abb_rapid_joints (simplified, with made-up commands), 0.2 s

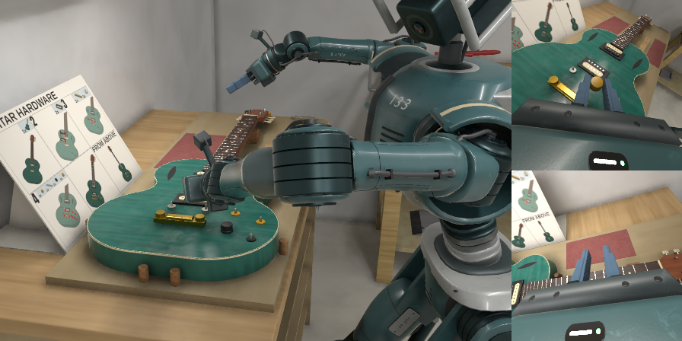R joints 90 109 -84 117 -110 44 28, 432 -540 209, 80 -16 -57, -20 -98 0, 23. L joints 109 37 -124 113 -14 2 -71, 463 -23 141, 27 -85 -46, -95 -30 1, 23. Torso joints 381. Base. Camera 357 994 616, 1 -92 -39, -100 -1 1
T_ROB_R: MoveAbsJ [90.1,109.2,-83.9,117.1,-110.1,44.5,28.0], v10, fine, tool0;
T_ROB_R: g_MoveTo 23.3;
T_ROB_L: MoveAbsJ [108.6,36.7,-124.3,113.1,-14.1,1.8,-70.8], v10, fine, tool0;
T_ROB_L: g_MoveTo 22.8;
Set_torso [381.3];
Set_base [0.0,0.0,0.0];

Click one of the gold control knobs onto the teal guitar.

T_ROB_R: MoveAbsJ [90.1,109.3,-83.9,117.1,-110.0,44.4,27.9], v10, fine, tool0;
T_ROB_L: MoveAbsJ [114.2,30.8,-130.3,121.6,-8.6,-17.1,-66.1], v200, fine, tool0;
T_ROB_L: g_MoveTo 0.1;
Set_base [-0.1,0.0,0.0];
